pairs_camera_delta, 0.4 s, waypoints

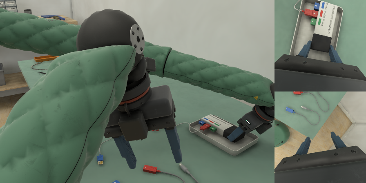R 28 111 430, 30 83 46, 95 -20 -26, 70. L 340 145 858, -32 62 71, 80 -23 55, 57. Camera 500, 0 -92 -40

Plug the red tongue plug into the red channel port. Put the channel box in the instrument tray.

R: position x=+0 y=-1 z=+0 rotation rx=+0.0 ry=-0.1 rz=+0.1 | L: position x=-1 y=+2 z=+0 rotation rx=-0.3 ry=+0.2 rz=-0.2 grip=+11
